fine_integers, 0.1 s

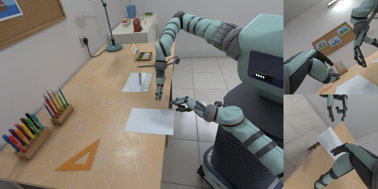R 383 -354 805, 1 -15 -99, 74 67 -9, 81, tips 13 -10 103, 18 89 104, 3 90 105. L 429 -195 843, 39 -78 -50, -42 33 -85, 16, tips 12 -19 105, 13 -59 106, 5 -37 62. Camera 767 166 1294, -37 -70 -61, -83 55 -12
38309,-35402,80493,12343,28051,-2020,8060,1293,-1048,10327,1783,8902,10426,322,8965,10521,42910,-19465,84289,-8832,24668,-15098,1620,1204,-1924,10457,1273,-5945,10610,523,-3662,6209

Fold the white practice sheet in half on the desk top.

38320,-35423,80488,12345,28050,-2025,8060,1237,-1129,10298,1785,8895,10429,382,8898,10581,41941,-18647,82329,-8533,24517,-14982,1556,1304,-2021,10456,1300,-6012,10608,520,-3661,6217
